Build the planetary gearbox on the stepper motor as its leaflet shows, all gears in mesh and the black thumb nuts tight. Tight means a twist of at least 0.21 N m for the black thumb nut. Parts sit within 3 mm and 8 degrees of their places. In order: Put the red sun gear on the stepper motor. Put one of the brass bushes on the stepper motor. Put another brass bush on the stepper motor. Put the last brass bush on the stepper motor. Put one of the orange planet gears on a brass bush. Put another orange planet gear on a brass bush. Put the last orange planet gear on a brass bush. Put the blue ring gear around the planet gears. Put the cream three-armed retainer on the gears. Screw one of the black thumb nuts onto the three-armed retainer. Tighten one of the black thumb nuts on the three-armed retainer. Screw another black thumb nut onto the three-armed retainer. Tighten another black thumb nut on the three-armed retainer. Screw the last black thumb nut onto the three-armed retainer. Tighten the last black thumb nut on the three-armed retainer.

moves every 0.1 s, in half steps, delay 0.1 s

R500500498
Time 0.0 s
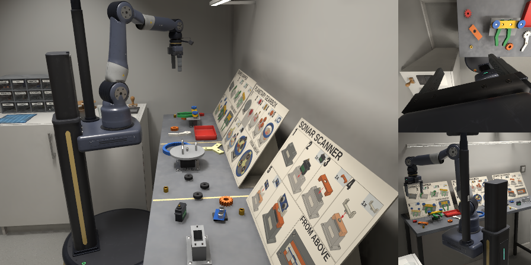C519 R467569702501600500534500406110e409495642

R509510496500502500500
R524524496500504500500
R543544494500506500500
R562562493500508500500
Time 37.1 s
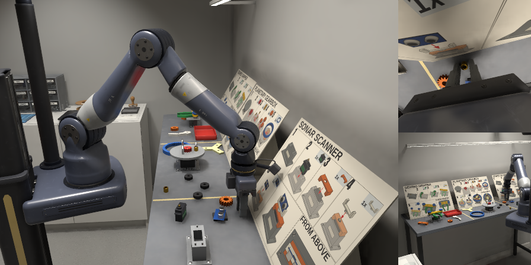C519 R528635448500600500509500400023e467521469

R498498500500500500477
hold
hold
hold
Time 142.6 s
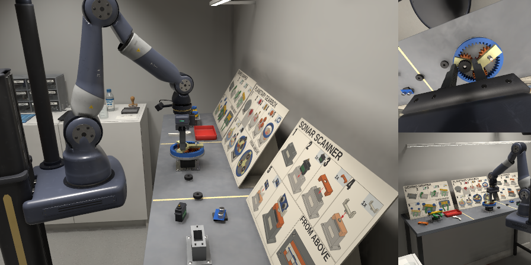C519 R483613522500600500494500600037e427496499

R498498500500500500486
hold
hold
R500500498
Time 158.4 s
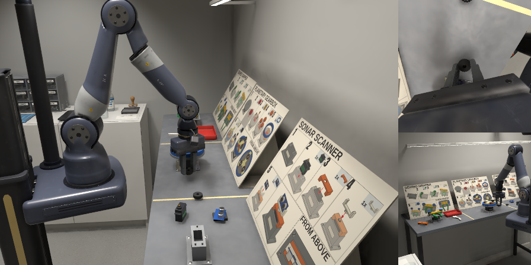C519 R488628502500600500418500443029e440500496

R500472502500462500500
R500476502502464500500
R501476502502464500500
R501476502500464500500
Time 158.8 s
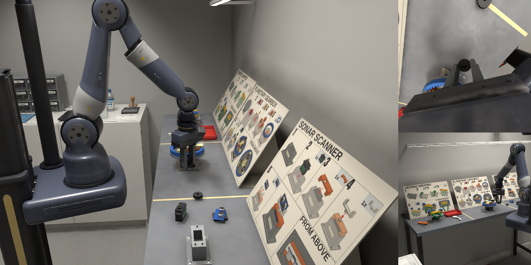C519 R488622503500600500437500423029e435498495

R501476502500464500500
R500476502500462500500
R501476504500464500500
R500476506500464500500
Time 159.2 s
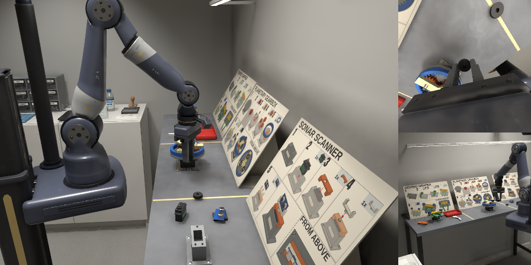C519 R489617503500600500461500408029e431497495

R501478504500464500500
R500478506500464500500
R502478509500464500500
R504478509502464500500
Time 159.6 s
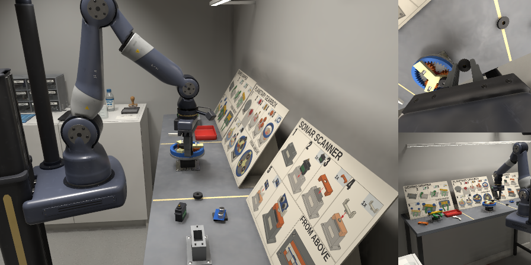C519 R489612505500600500487500401029e427496495

R504480509502464500500
R503480511500464500500
R503482513500464500500
R503486513500464500500
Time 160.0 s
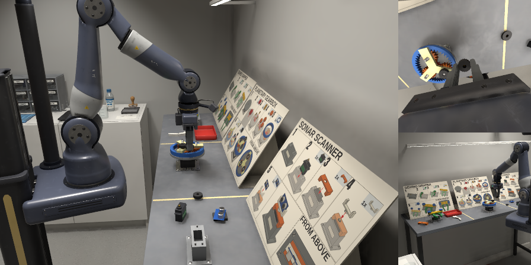C519 R490608507500600500514500401029e425496495

R502488515500464500500
R502490515500462500500
R504492516500464500500
R504494516502464500500
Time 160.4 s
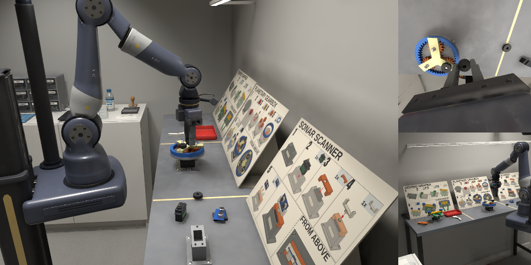C519 R490605510500600500541500409029e424495495

R504496517502464500500
R504498517500464500500
R505498520500464500500
R505498522500464500500
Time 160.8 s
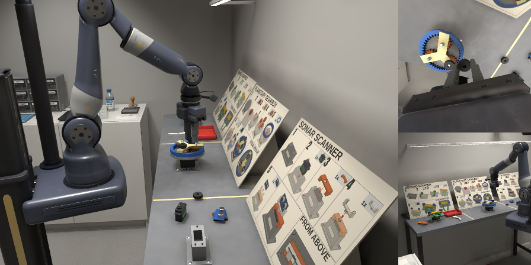C519 R491604514500600500564500423029e425496496

R505500520500464500500
R505500522500464500500
R505500522502464500500
R505500522502464500500
